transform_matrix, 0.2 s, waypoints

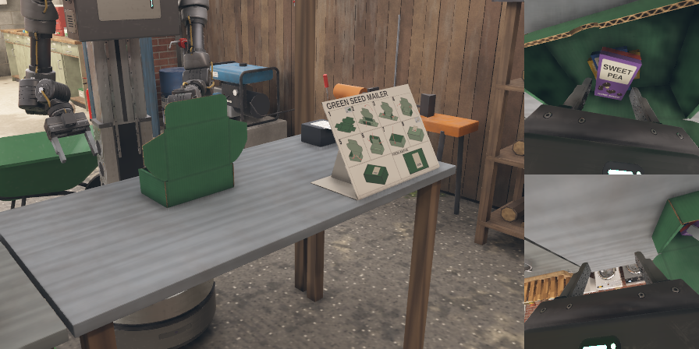R 443 -293 151, 66 9 -75, -13 99 1, 80. L 537 -5 58, 32 -10 -94, 30 95 0, 68. Base. Camera 1874 -570 574, -80 49 -34, 53 85 -2
right matrix: -0.741 -0.129 0.658 0.443 -0.093 0.992 0.090 -0.293 -0.665 0.006 -0.747 0.151; gripper: 0.080
left matrix: -0.897 0.300 0.325 0.537 0.281 0.954 -0.105 -0.005 -0.341 -0.003 -0.940 0.058; gripper: 0.068
base: 0.000 0.000 0.000

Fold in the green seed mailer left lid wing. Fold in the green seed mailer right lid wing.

right matrix: -0.741 -0.129 0.659 0.443 -0.092 0.992 0.090 -0.293 -0.665 0.006 -0.747 0.151
left matrix: -0.897 0.300 0.325 0.531 0.281 0.954 -0.105 -0.007 -0.342 -0.003 -0.940 0.095
